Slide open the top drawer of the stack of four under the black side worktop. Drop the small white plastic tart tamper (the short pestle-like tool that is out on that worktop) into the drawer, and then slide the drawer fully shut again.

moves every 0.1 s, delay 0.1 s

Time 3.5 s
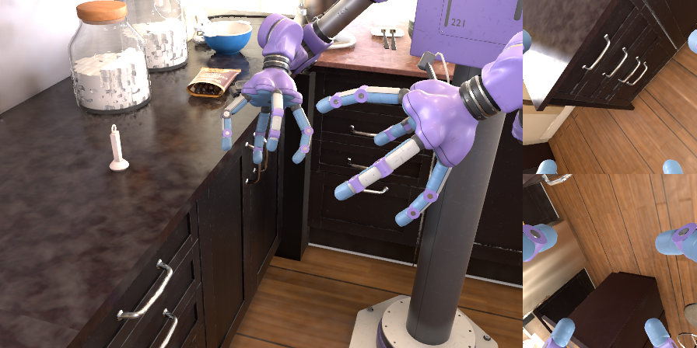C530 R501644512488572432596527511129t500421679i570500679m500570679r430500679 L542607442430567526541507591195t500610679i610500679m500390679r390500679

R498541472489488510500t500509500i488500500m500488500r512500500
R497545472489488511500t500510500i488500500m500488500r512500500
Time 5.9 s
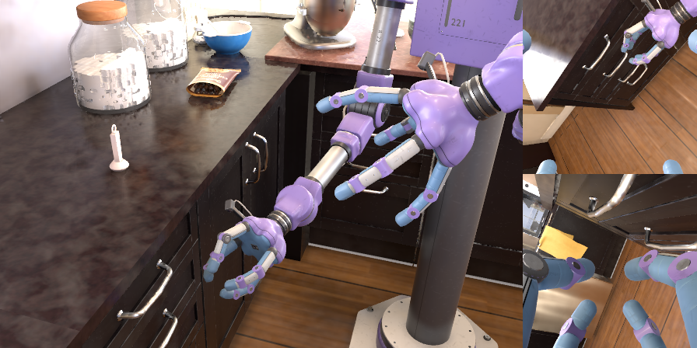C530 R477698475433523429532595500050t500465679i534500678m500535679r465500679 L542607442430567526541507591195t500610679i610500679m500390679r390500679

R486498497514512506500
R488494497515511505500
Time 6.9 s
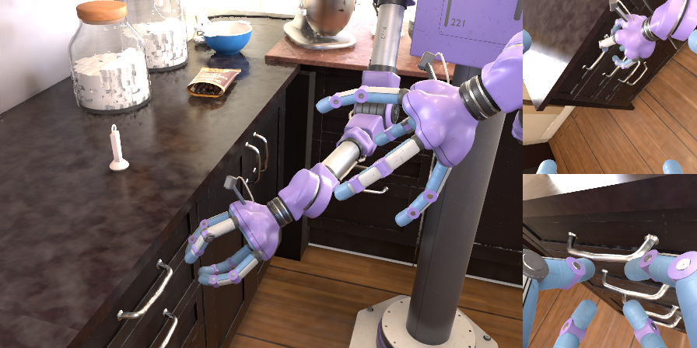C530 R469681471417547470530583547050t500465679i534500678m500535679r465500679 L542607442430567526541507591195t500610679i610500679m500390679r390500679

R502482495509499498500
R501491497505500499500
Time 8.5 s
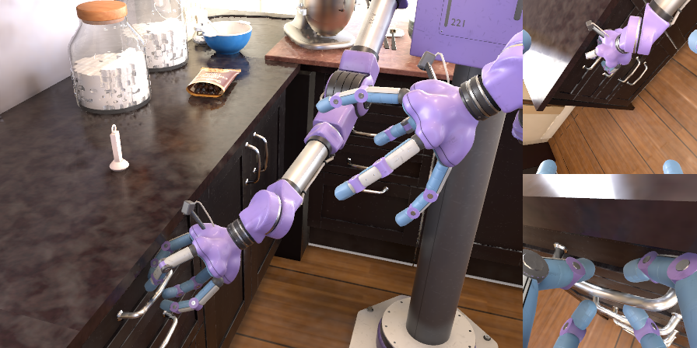C530 R449693462418551474531578555050t500465679i532501678m500535679r465500679 L542607442430567526541507591195t500610679i610500679m500390679r390500679

Ri504499502
Ri505499502
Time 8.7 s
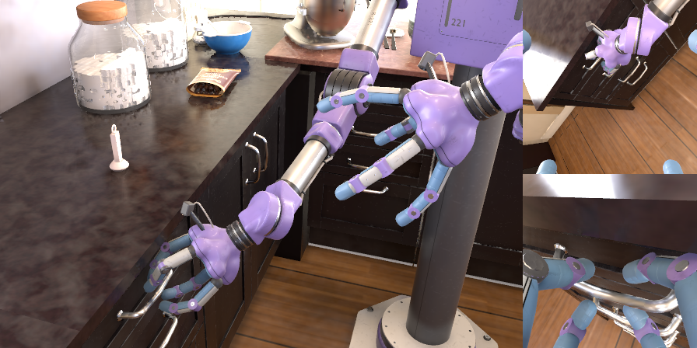C530 R449693462418551474531578555050t500465679i531501678m500535679r465500679 L542607442430567526541507591195t500610679i610500679m500390679r390500679

R498500500t500505500i499499502m500495500r505500500
Ri498499501
Rt500505500i497499501m500495500r506500500
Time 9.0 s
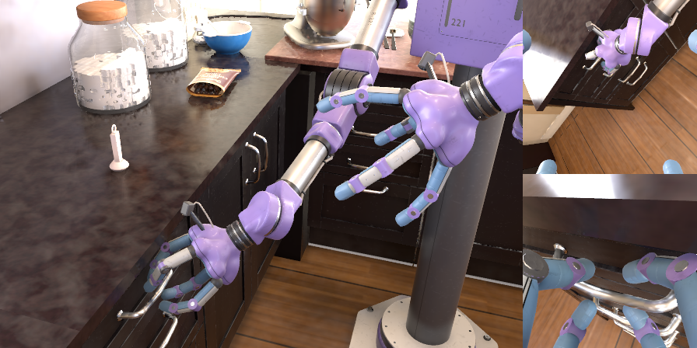C530 R449693462418551474531578555046t500467679i530501678m500533679r467500679 L542607442430567526541507591195t500610679i610500679m500390679r390500679

Rt500505500i496499501m500494500r506500500
R499501500t500505500i496500501m500495500r506500500
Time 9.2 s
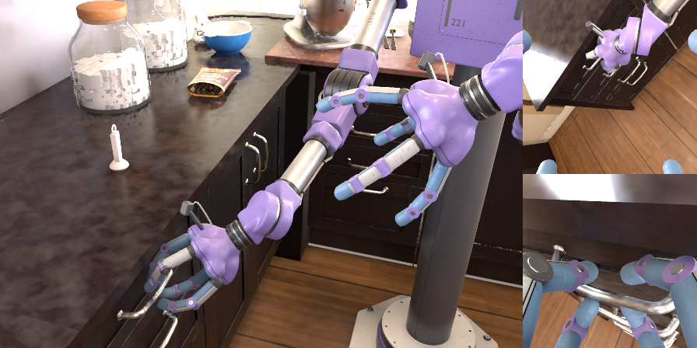C530 R449693462418551474531578555040t500470679i527500678m500530679r470500679 L542607442430567526541507591195t500610679i610500679m500390679r390500679

Rt500505500i495500500m500494500r506500500
R500500500t500505500i494500500m500494500r506500500
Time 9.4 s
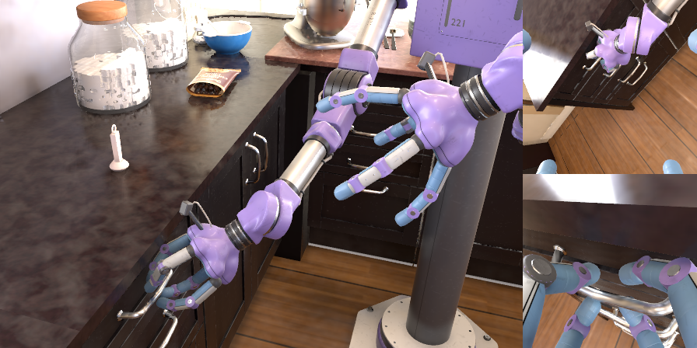C530 R448693462418551474531578555033t500474679i525500679m500527679r474500679 L542607442430567526541507591195t500610679i610500679m500390679r390500679

Rt500505500i494500500m500494500r506500500
Rt500505500i494500500m500494500r506500500
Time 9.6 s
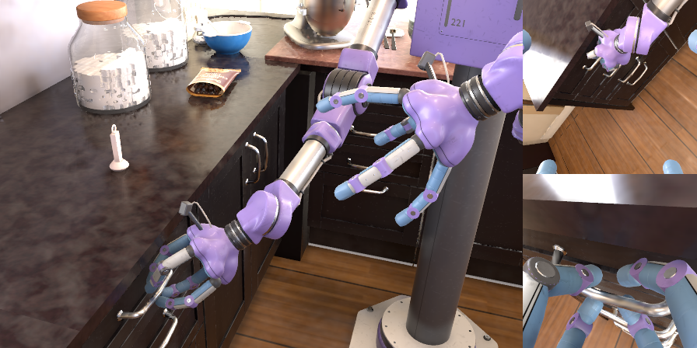C530 R448693462418551474531578555027t500477679i522500679m500523679r477500679 L542607442430567526541507591195t500610679i610500679m500390679r390500679

Rt500505500i494500499m500494499r506500499
Rt500505500i494500499m500494499r507500499
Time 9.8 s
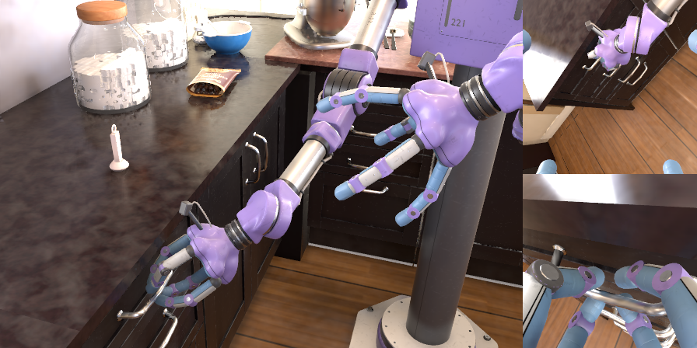C530 R448693462418551474531578555021t500480679i519500679m500520679r480500680 L542607442430567526541507591195t500610679i610500679m500390679r390500679

Rt500501500i494500500m500494500r502500499
Ri495500500m500495500
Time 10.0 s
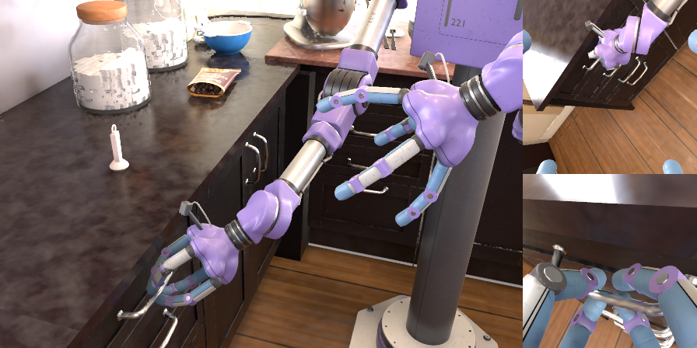C530 R448693462418551474531578555015t500482679i515500679m500517679r482501680 L542607442430567526541507591195t500610679i610500679m500390679r390500679

Rt500499499i495500500m500495500
Ri494500500m500494500
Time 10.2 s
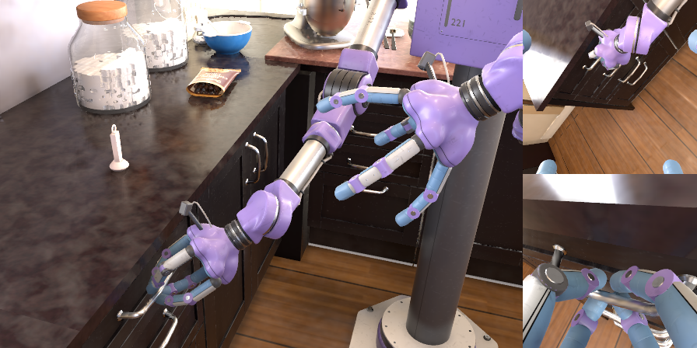C530 R448693462418551474531578555013t500481679i512500679m500514679r482501679 L542607442430567526541507591195t500610679i610500679m500390679r390500679

Ri494500500m500494500
Rm501493499
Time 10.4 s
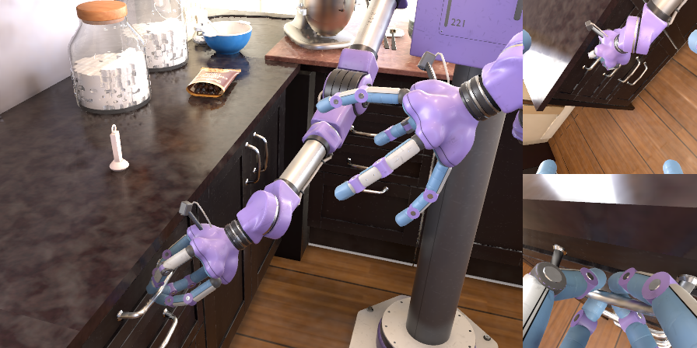C530 R448693462418551474531578555012t500481679i511499680m499512680r482501679 L542607442430567526541507591195t500610679i610500679m500390679r390500679

Rt500511494i482501488m501482488r517499490
Rt500522486i467501473m501467473r533499477
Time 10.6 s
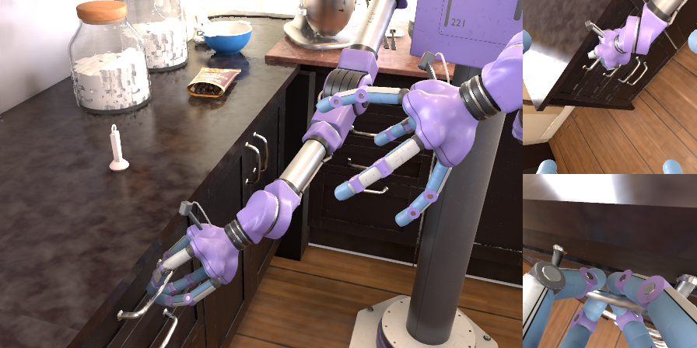C530 R448693462418551474531578555010t500481679i509498681m498510681r482501679 L542607442430567526541507591195t500610679i610500679m500390679r390500679

Rt500530479i457503460m502458460r543499465
R503499499i461502464m501462465
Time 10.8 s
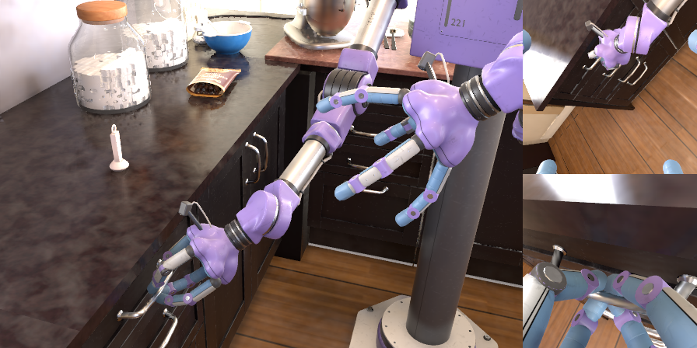C530 R448694462418551474531578555001t500485676i504497677m500506677r487501677 L542607442430567526541507591195t500610679i610500679m500390679r390500679

R509498497r538499468
R516498495
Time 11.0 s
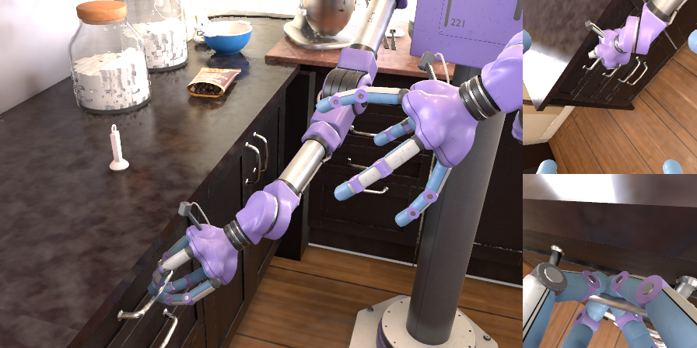C530 R448694462418551474531578555002t500485676i505496677m500506676r488501676 L542607442430567526541507591195t500610679i610500679m500390679r390500679

R522498493499500499500t500500502i503504502m500504502r500499502
R528498491498499498500r500499503
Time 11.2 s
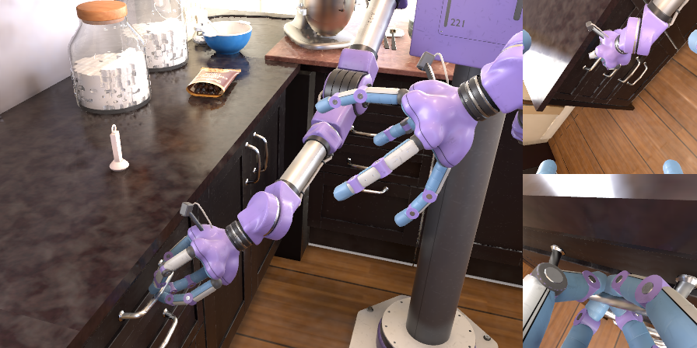C530 R450694462418551474531578555001t500484677i505496677m502505676r488501676 L541607442430567526541507591195t500610679i610500679m500390679r390500679

R533498489497499494500t500501502r500499503
R534499489497500490500t500504500r504497500 L500500500
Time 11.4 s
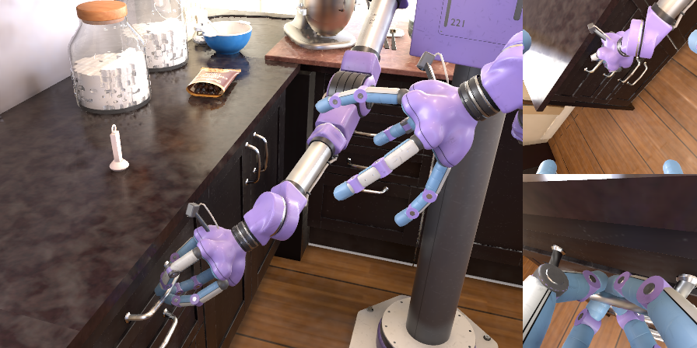C530 R456693460419553473533578554007t500483679i508499679m502510679r486502679 L542607442430567526541507591195t500610679i610500679m500390679r390500679

R534499488496500487500t500506500r507498499
R536499488495499485500t500507499r508498498
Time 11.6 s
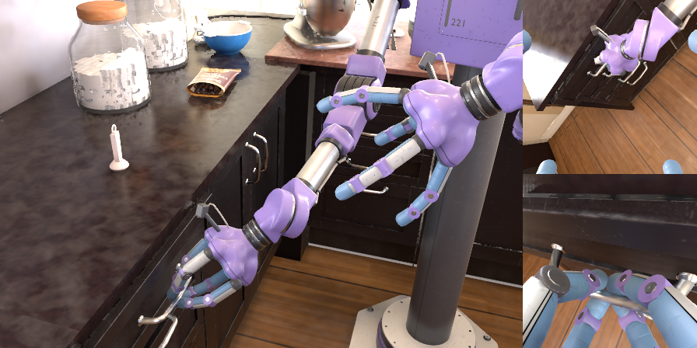C530 R462693457424558472539576552009t500484680i509499680m501512679r486502680 L542607442430567526541507591195t500610679i610500679m500390679r390500679

R537499487495499484500t500508498m499498499r508498498
R537500487495500483500i496501498m499496498r508497496
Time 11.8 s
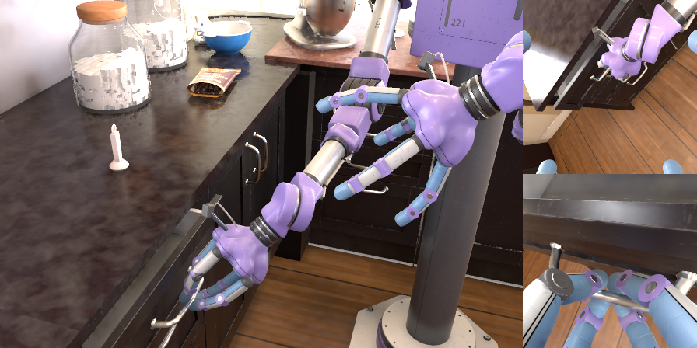C530 R470693455431565469547573549009t500484681i510499680m501513680r487503682 L542607442430567526541507591195t500610679i610500679m500390679r390500679

R536500488495500483500t500518489i478501486m499478486r525497484
R536500488495499484500t500529480i462501471m499462472r541496469
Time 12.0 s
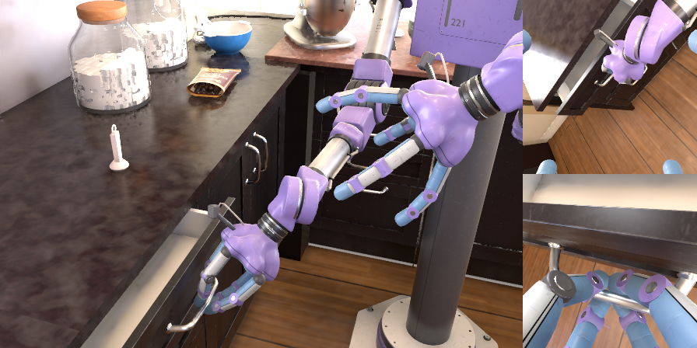C530 R477693453439572467556569546008t500485681i510499680m501513680r487503682 L542607442430567526541507591195t500610679i610500679m500390679r390500679

R536500488495499484500t500535473i455501460m499455461r548497457
R535499489495500484500 L501500500
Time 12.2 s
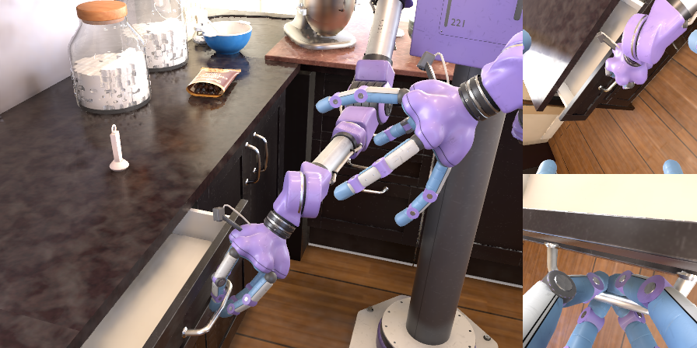C530 R485694450447577464563564544003t500487680i507499679m500510679r489503680 L542607442430567526541507591195t500610679i610500679m500390679r390500679

R530499491496500486500t500533475
R523498493497499489500r546497459
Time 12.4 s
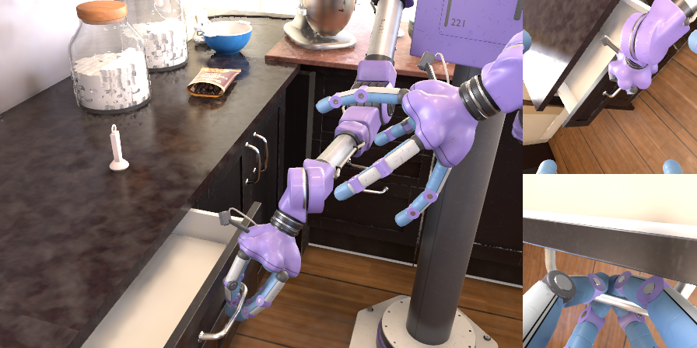C530 R492694448456581462570558542002t500488679i507499678m501510678r490503680 L542607442430567526541507591195t500610679i610500679m500390679r390500679

R514498497498499494500
hold
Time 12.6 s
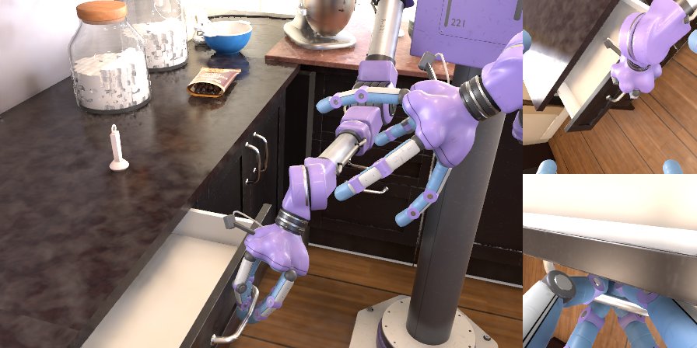C530 R496694446461583460573554541002t500488679i507499678m501510678r490503680 L542607442430567526541507591195t500610679i610500679m500390679r390500679

hold
hold
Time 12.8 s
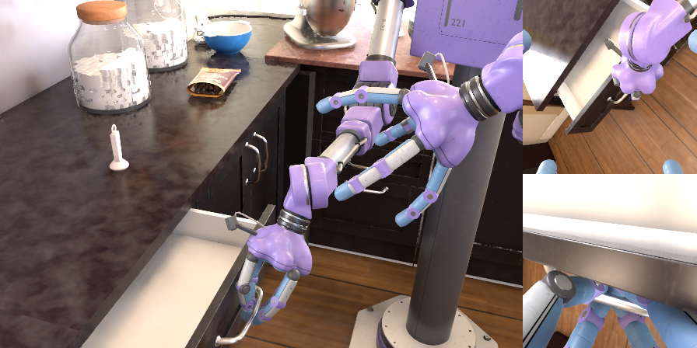C530 R497694446462583460574554541002t500488679i507499678m501510678r490503680 L542607442430567526541507591195t500610679i610500679m500390679r390500679

Rt500529479i462501467m499462468r542497465
Rt500511490i484501485m499482485r520497483
Rt500489499i512501498m499508497r491497496
Rt500483501i522501501m499518501r482497500
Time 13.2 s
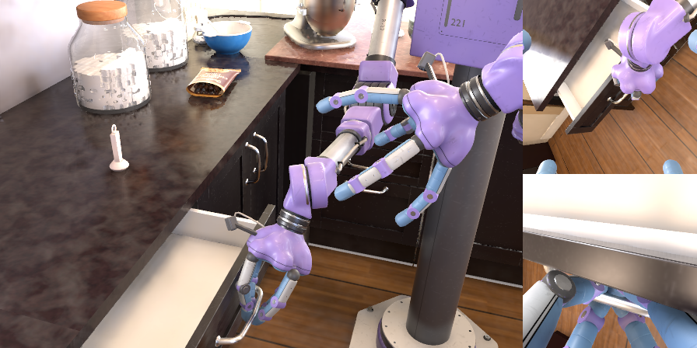C530 R497694446462583460574553541005t500486679i507498677m500510677r489502679 L542607442430567526541507591195t500610679i610500679m500390679r390500679

Rt500485500i526502502r483498501
Rt500489500i525501503m500513503r487499503
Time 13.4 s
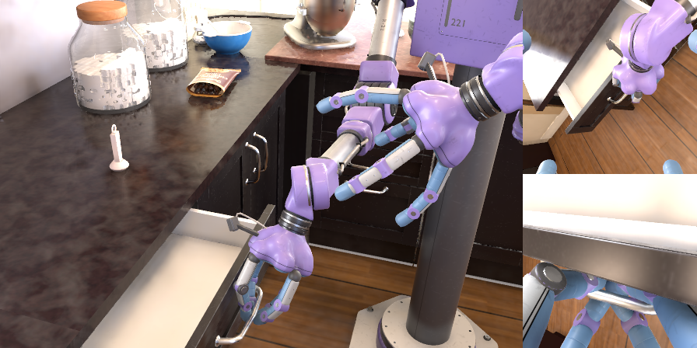C530 R498694446461583460574554541026t500474680i515501676m500520677r480500677 L542607442430567526541507591195t500610679i610500679m500390679r390500679

Rt500496498i521498502
R498500502i516498502r498500500
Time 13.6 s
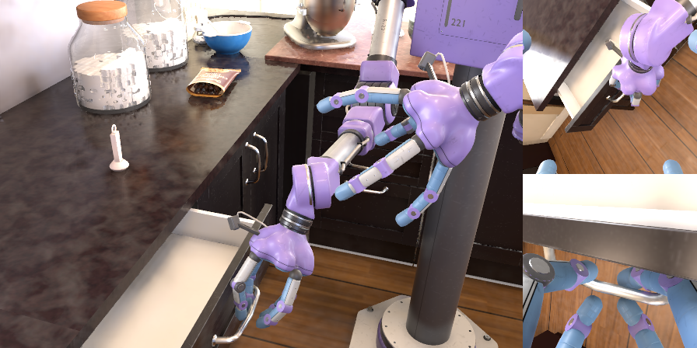C530 R497693446461583460574554540041t500467680i527502677m500527679r472500679 L542607442430567526541507591195t500610679i610500679m500390679r390500679

R501494501t500502498i508498501m500498499r503500499
R506483500500499499500t500510497i492499498m500489496r512500495
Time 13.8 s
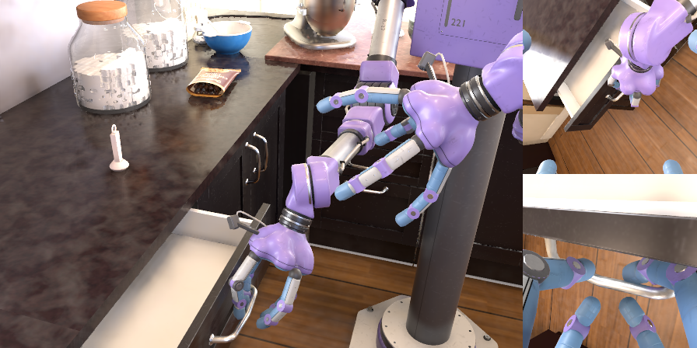C530 R497693446461583460574554540044t500465679i533501677m500529679r472500679 L542607442430567526541507591195t500610679i610500679m500390679r390500679

R509471501500499498500t500509498m500491496r509500496
R511461502500499497500i484501495m500492496r507500496
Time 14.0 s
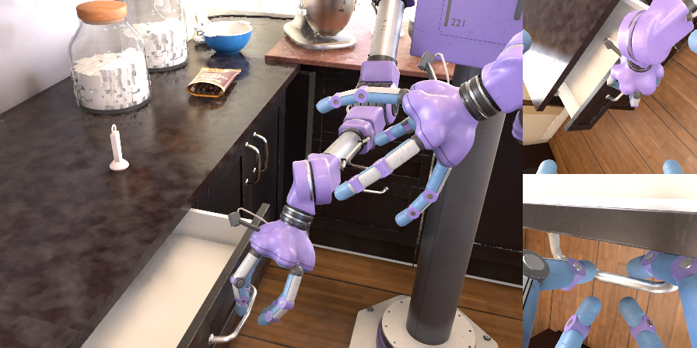C530 R498689446462583460574553540033t500471677i537498679m500523677r478500677 L542607442430567526541507591195t500610679i610500679m500390679r390500679

R510456508500498495500t500503499i488502496m500496498r504500498 L500500500
R505452515501498493500t500503499i493500498m500497499
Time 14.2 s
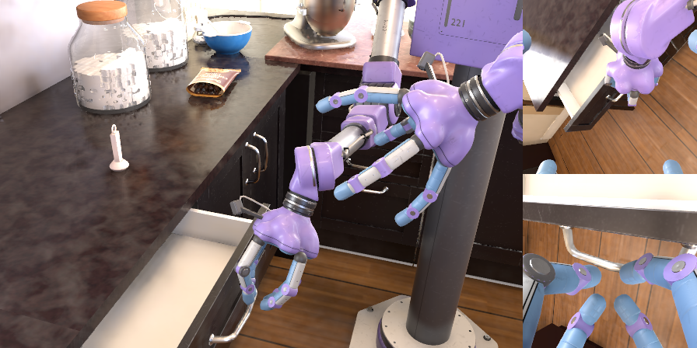C530 R501680447465584459575552541025t500475676i524500675m500519674r481500674 L542607442430567526541507591195t500610679i610500679m500390679r390500679

R497453523502498494500t500496503i506500504m500510505r490500505
R488457528503497496500 L500500500
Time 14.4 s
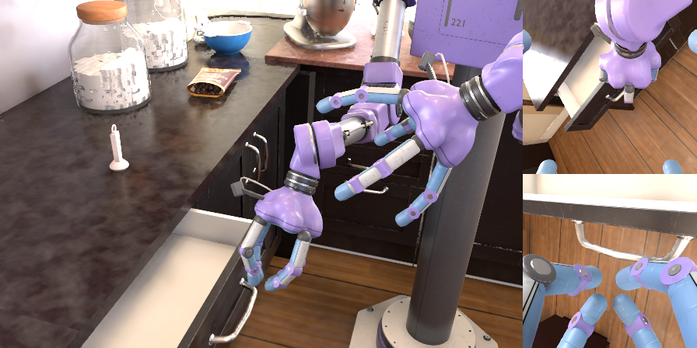C530 R502669451469586459577548542022t500476676i521500674m500518674r483500674 L542607442430567526541507591195t500610679i610500679m500390679r390500679

R478466534505496499500i507500504
R470474537507496502500
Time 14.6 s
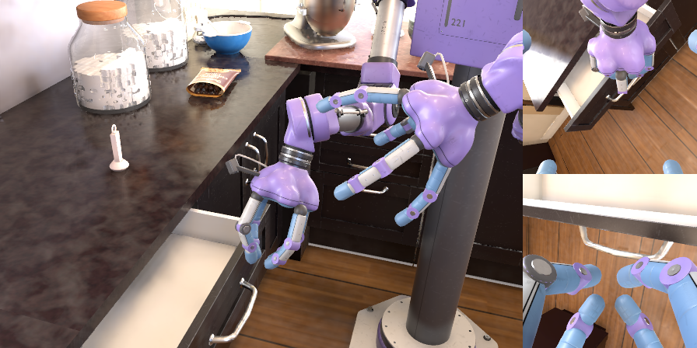C530 R499661457472587460577546545035t500472679i527500678m500526678r474500678 L542607442430567526541507591195t500610679i610500679m500390679r390500679

R466479539507496504500r498500500 L500500500
R465481539507497505500
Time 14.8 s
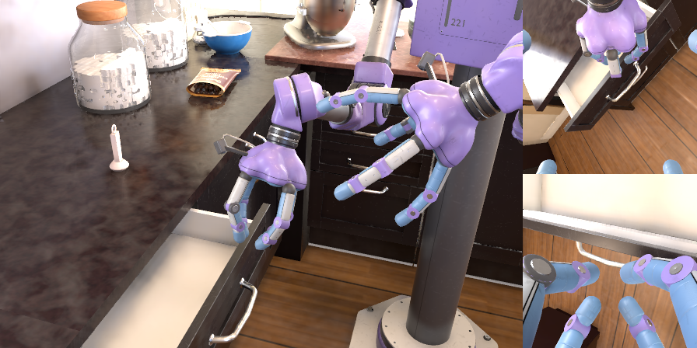C530 R493656465471588463574545550037t500471679i529500679m500528679r472500679 L542607442430567526541507591195t500610679i610500679m500390679r390500679

R465482540507497505500
R465481539507496505500
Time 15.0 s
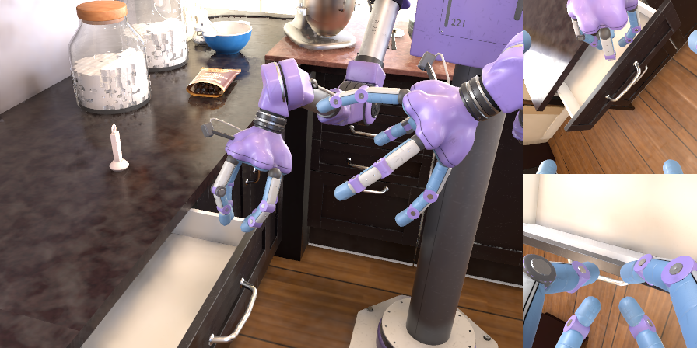C530 R485652473468589466571546553038t500471679i529500679m500528679r471500679 L542607442430567526541507591195t500610679i610500679m500390679r390500679

R465481539507496505500
R465482538507496505500
